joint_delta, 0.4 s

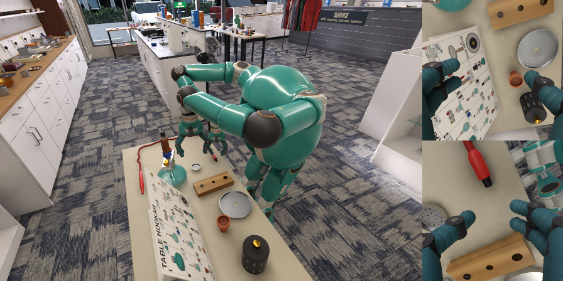R joints 102 47 -117 139 59 -58 -33, 249 -126 91, 1 1 -100, -89 45 -1, 40, tips 0 -29 146, 12 28 147, -12 28 146. L joints 107 51 -75 104 -79 90 -123, 443 76 314, 1 1 -100, -95 32 -1, 74, tips 0 46 146, 12 -45 146, -12 -45 147. Torso joints 463. Base. Camera 614 698 818, -30 -76 -58, -92 40 -4

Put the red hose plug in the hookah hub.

R518546438524461534356500t500500500i500500500m500500500 L500500500500500500500501t500500500i500500500m500500500 B500500500
